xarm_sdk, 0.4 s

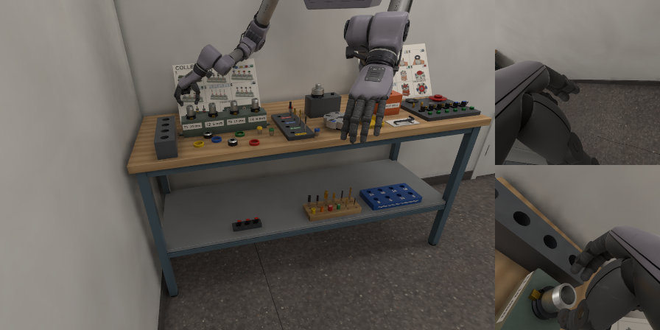R 349 -529 973, -8 -15 -99, 69 -72 5, 46, tips 15 16 124, 23 78 126, 5 78 125, -11 40 66, -27 38 59. L 569 255 1085, 0 0 -100, -100 0 0, 96, tips 15 12 123, 26 -105 124, 5 -106 125, -16 -106 122, -40 -102 103. Base. Camera 1230 416 1357, -70 -51 -49, -57 82 -5
right.set_servo_cartesian([349.2, -529.1, 972.6, 176.9, 9.0, 43.3])
right.set_gripper_position(411)
right.move_thumb(14.8, 16.3, 124.0)
right.move_index(23.3, 77.9, 125.5)
right.move_middle(5.0, 77.6, 125.1)
right.move_ring(-11.3, 39.8, 65.9)
right.move_little(-27.1, 37.7, 59.2)
left.set_servo_cartesian([568.9, 255.0, 1085.4, -180.0, 0.0, -90.0])
left.set_gripper_position(850)
left.move_thumb(15.0, 12.0, 123.1)
left.move_index(25.9, -105.4, 124.4)
left.move_middle(5.0, -106.2, 125.3)
left.move_ring(-16.1, -106.3, 121.7)
left.move_little(-39.7, -102.0, 103.2)
base.move(0.0, 0.0, 0.0)

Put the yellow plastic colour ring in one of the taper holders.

right.set_servo_cartesian([379.3, -488.2, 989.2, 177.7, 6.6, 43.9])
right.set_gripper_position(573)
right.move_thumb(14.7, 7.6, 124.0)
right.move_index(24.3, 85.6, 125.5)
right.move_middle(5.0, 87.2, 125.2)
right.move_ring(-11.4, 39.7, 66.0)
right.move_little(-27.2, 37.9, 59.1)
left.set_servo_cartesian([568.8, 254.9, 1085.4, -180.0, 0.0, -90.1])
base.move(0.0, -0.1, 0.0)
